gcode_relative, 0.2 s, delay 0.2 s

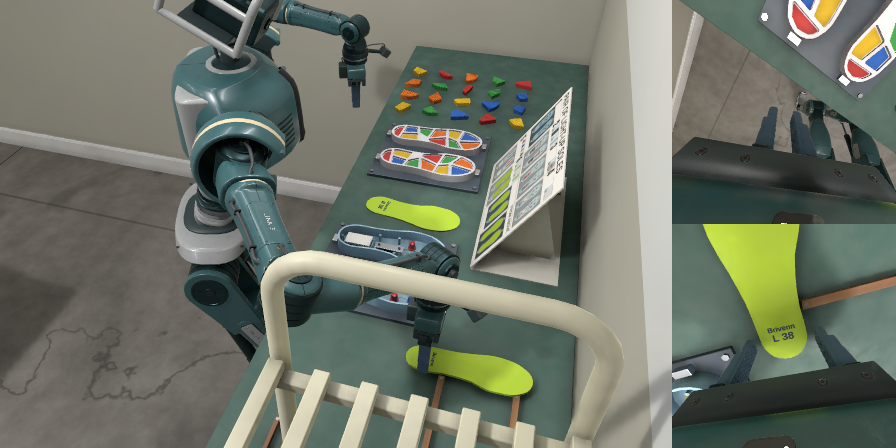R 386 -421 872, -4 -13 -99, -36 -92 14, 81. L 309 380 974, 1 0 -100, 0 -100 0, 20. Base. Camera 191 -1176 1850, 2 76 -65, 100 -5 -2

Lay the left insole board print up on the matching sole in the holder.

T1 G91 G1 X0.2 Y-0.3 Z-0.9
